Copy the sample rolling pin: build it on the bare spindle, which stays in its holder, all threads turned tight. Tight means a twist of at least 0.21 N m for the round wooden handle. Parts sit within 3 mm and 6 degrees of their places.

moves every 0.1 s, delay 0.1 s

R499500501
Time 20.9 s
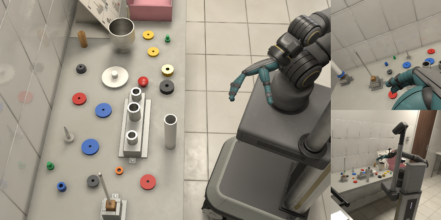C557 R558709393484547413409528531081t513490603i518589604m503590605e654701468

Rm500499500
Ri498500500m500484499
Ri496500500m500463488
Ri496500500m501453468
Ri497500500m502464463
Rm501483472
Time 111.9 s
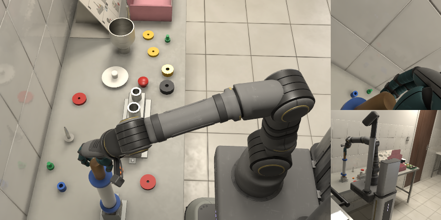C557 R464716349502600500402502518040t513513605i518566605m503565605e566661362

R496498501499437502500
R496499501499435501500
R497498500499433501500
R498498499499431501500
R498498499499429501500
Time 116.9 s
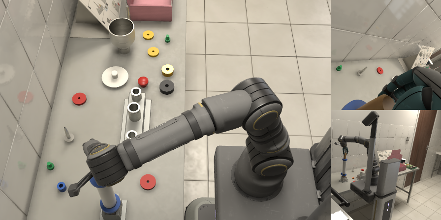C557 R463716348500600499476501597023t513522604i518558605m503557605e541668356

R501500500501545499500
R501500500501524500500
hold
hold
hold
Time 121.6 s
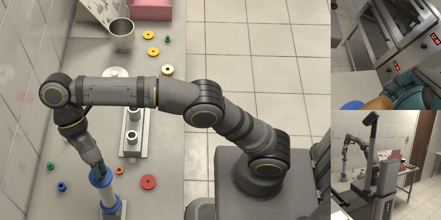C557 R463716348500600500550500413029t513519605i517559605m503560605e524680369

Ri500495500m500495500
Ri500501500m500495500
Ri500501500m500495500
Rm500495500
Rt500505499i500497499m500499499
Rt501510498i500494499m500499499
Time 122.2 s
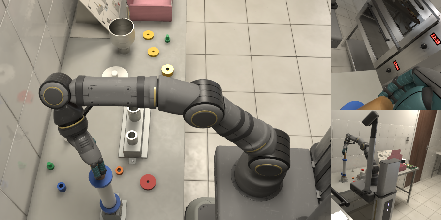C557 R463715348500600500550500413026t513517605i517557605m503554605e524679369

Rt501511498i500494499m500499499
R499500501500505499500m500497499
R499500501500523500500t500511498i500494499m500496499
R499500501500545500500
R500499501500561500500t501511498i500493498m500495498
R501499502500568500500
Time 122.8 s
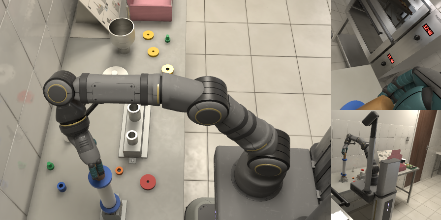C557 R462716348500600501515501401024t512519604i518556605m503555605e533672369

R500500502500570500500t502512497i499492498
R500500502500571500500t503511498i499494499
R500500502500571500500
R500500502500571501500t503513497i499493498
R500500501500568501500t502514497i499492498
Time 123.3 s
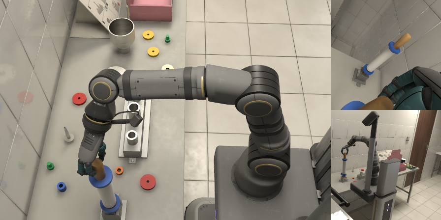C557 R462716348501600501433501426024t512519604i518556605m503554605e557662364

R500500501500566501500t502516496i499491497m501495498
R500500500500564501500
R499500500500564501500
R499500500500565501500
R498500500501568501500
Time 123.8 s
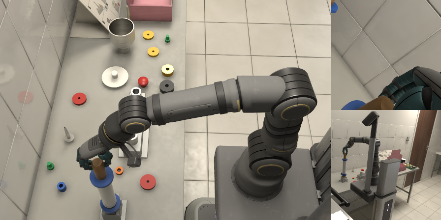C557 R463716348501600499401502516023t512519604i517556605m504554605e565661362

R498500501501570501500
R498500501502572500500
R498500501502572500500
R499500501502572500500
R500500501501572500500
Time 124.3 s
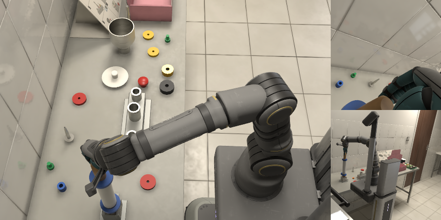C557 R463716348500600499449501586023t512519604i517556605m504554605e548665359

R501500501501571499500
R501500500501556499500
hold
R501500501501515499500t503515497i500491498
R501500501t503511498i500494499m500496499
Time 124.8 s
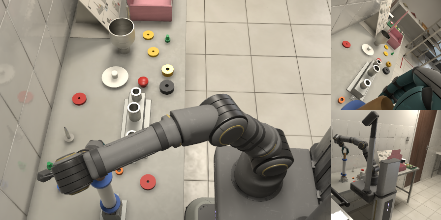C557 R463716348500600500524500597023t512519604i517556605m504554605e531674354

hold
Rt502511498i499493498
Rt501507499i500495499m500497499
R499500501500499500500t500502500i500499500m500499500
R499500501500498500500t500499500i500501500m500501500
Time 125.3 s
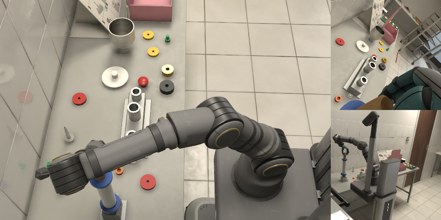C557 R463716348500600500526500597025t513519605i518557605m504554605e530675354

R499500501500496500500t500499500i500502500m500502500
R500500501500489500500t500498500i500502500m500503500
R500500501500470500500t500498500i500503500m500503500
R500500501500451500500t500494500i500506500m500509500
R500499501500437500500t500496500i500506500
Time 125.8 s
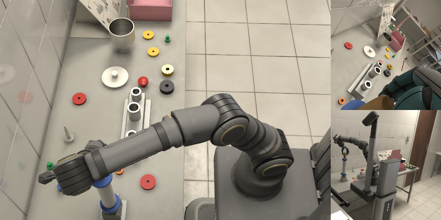C557 R463716348500600500500500600033t513515605i518561605m503559605e537670355

R500499501500432500500
R500499501500431500500
R500499501500431501500
R500499500499430501500
R499499500499431501500
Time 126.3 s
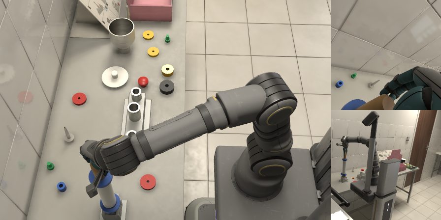C557 R463716348501600500413501549040t513513605i518565605m503565605e559662361

R498499501500433501500
R497498502500435502500
R497498502500436502500
R497497501499436502500
R497498500499434501500
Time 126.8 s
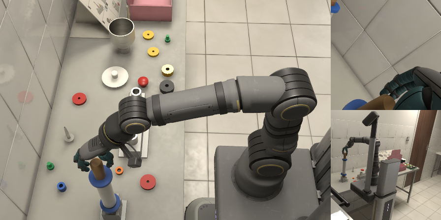C557 R463716349501600501404501472040t513513605i518565605m503565605e564661363

R498499499499432501500
R498499499499430501500
R499499500499430501500
R499500500499429501500
R500500500499430500500
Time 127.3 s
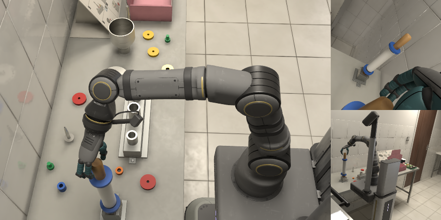C557 R462716348500600501467501406040t513513605i518565605m503565605e546666366

R500500500499430500500
R500500500499432500500
R501501501499448500500
R501500501500469500500
R501500502500487500500
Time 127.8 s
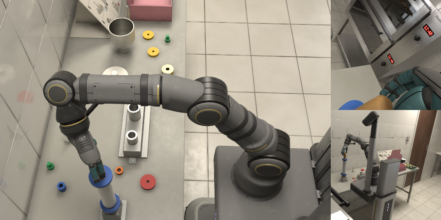C557 R462716348500600500548500413040t513513605i518565605m503565605e525679369

hold
hold
hold
Rt500506500i500495500m500495500
Rt500507500
Rt500507500i500495500m500495500
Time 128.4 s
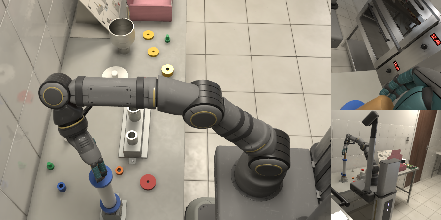C557 R463716348500600500550500413036t513515605i518563606m503563605e524680368

Rt500506500i500494500m500495500
Rt500505500i500494500m500495500
Rt500500499i500499500m500495500
Rm500495500
Rt500504499i500496499m500499499
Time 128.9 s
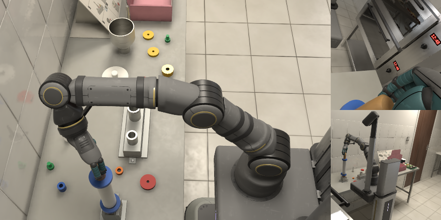C557 R462716348500600500550500413026t513519605i518559606m503556606e524680368

Rt500511498i499493498m500499499
Rt501515497i499491498m500498499
R500499500500508500500m500497499
R500499500500528500500i500491498
R500499501500549500500m500496499
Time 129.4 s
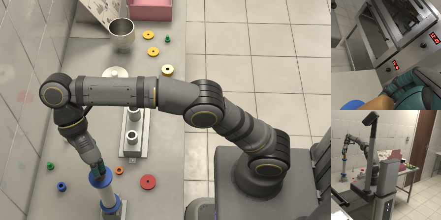C557 R462716348500600500543500410024t512521604i518557605m503556605e526678369

R500499501500563500500t502513497
R500499502500569500500t502514497
R500499502499571500500t502515496i499490497m500496498
R500499502499571500500t503516496i499489497m500495498
R500500502499571500500t503517496
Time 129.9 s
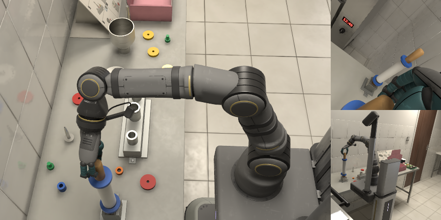C557 R462716348500600500454501411023t512521605i518557605m503556605e549664366

R500500501500570500500
R500499501500568500500
R500499501500566501500
R500500500500564501500
R499500500500564501500
